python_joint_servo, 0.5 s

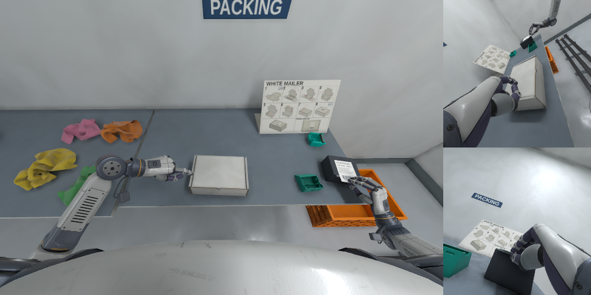R joints -13 62 -35 51 48 83 39, 390 -566 881, 87 36 -35, 40 -7 92, 0, tips 15 39 124, 21 50 125, 3 54 126, -12 56 122, -28 51 110. L joints -7 40 -3 125 76 -70 -44, 384 184 938, 9 -22 -97, -36 90 -24, 0, tips 32 -78 94, 28 -110 121, 5 -40 64, -10 -38 59, -22 -37 54. Torso joints 781. Base. Head 0 53. Camera 124 1 1484, 60 0 -80, 0 -100 0
right.servo_j([-0.234, 1.077, -0.607, 0.898, 0.829, 1.445, 0.674])
right.gripper.move(0.000)
right.move_thumb(0.015, 0.039, 0.124)
right.move_index(0.021, 0.050, 0.125)
right.move_middle(0.003, 0.054, 0.126)
right.move_ring(-0.012, 0.056, 0.122)
right.move_little(-0.028, 0.051, 0.110)
left.servo_j([-0.130, 0.697, -0.045, 2.179, 1.330, -1.221, -0.775])
left.gripper.move(0.000)
left.move_thumb(0.032, -0.078, 0.094)
left.move_index(0.028, -0.110, 0.121)
left.move_middle(0.005, -0.040, 0.064)
left.move_ring(-0.010, -0.038, 0.059)
left.move_little(-0.022, -0.037, 0.054)
torso.move(0.781)
base.move(0.000, 0.000, 0.000)
head.move(-0.003, 0.924)

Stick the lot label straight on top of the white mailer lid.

right.servo_j([-0.369, 1.178, -0.556, 1.055, 0.921, 1.429, 0.620])
right.move_thumb(0.016, 0.049, 0.121)
right.move_index(0.020, 0.045, 0.123)
right.move_middle(0.004, 0.049, 0.124)
right.move_ring(-0.012, 0.054, 0.121)
right.move_little(-0.027, 0.049, 0.109)
left.servo_j([-0.134, 0.698, -0.042, 2.181, 1.331, -1.220, -0.775])
left.move_thumb(0.033, -0.077, 0.094)
left.move_ring(-0.009, -0.038, 0.059)
head.move(-0.005, 0.924)
